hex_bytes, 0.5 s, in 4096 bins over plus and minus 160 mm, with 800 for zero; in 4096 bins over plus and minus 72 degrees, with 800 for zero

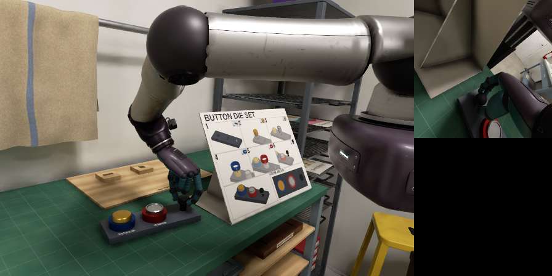R -38 315 674, 0 100 1, 93 0 -36, 25, tips 13 27 124, 24 67 125, 6 68 125, -10 42 56, -22 41 51. Base. Camera 369, 2 22 97, 100 -7 0

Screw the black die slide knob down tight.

7FD8078078007FD3BBA208007A780580083C8018038338038037E881C7FE7F980E800800800
